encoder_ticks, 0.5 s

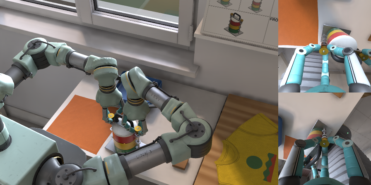R joints 99 45 -89 119 -119 115 34, 423 -197 157, -1 0 -100, -100 -5 1, 20, tips 0 -18 146, 15 9 146, -15 9 146. L joints 97 2 -87 93 -121 114 3, 430 -78 156, 0 1 -100, 62 -78 -1, 19, tips 0 16 146, 16 -12 146, -15 -6 146. Torso joints 265. Base. Camera -309 -677 1205, 60 38 -70, 50 -86 -4
3176,2561,1036,3402,699,3353,2430,20,0,-18,146,15,9,146,-15,9,146,3152,2072,1062,3112,674,3350,2077,19,0,16,146,16,-12,146,-15,-6,146,265,0,0,2048

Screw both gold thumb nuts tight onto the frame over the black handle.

3170,2561,1045,3404,694,3360,2487,5,0,-9,142,5,3,141,-5,2,140,3157,2075,1057,3115,682,3338,2025,4,0,6,142,4,-1,139,0,-3,139,265,0,0,2048
